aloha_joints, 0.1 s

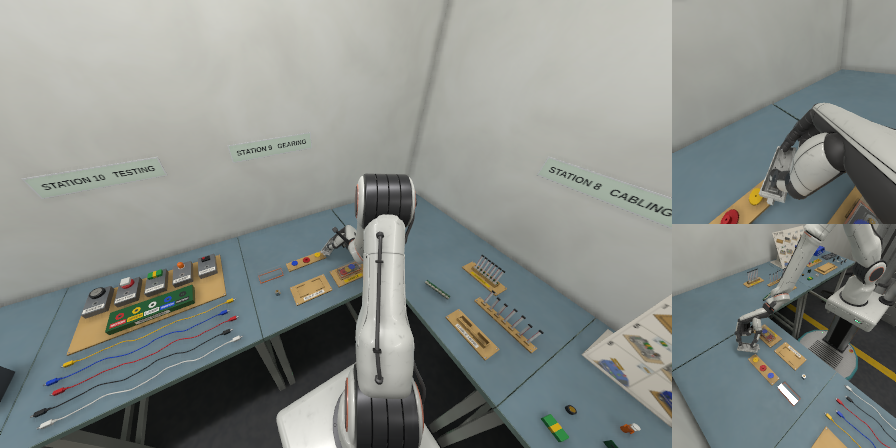R joints 31 38 116 -20 -38 82, 693 -238 80, 58 39 -71, 57 -82 1, 22, tips 21 37 176, 21 98 178, 9 62 97, -14 58 87, -30 57 78. Torso joints 540. Camera 16 114 837, 67 -37 -64, -48 -88 0
[0.543, 0.665, 2.033, -0.344, -0.660, 1.437, 0.16, 0.021, 0.037, 0.176, 0.021, 0.098, 0.178, 0.009, 0.062, 0.097, -0.014, 0.058, 0.087, -0.030, 0.057, 0.078, 0.540]

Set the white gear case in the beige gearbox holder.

[0.608, 0.681, 1.979, -0.767, -0.700, 1.668, 0.05, 0.022, 0.041, 0.176, 0.021, 0.094, 0.177, 0.009, 0.063, 0.097, -0.014, 0.058, 0.087, -0.030, 0.057, 0.078, 0.540]
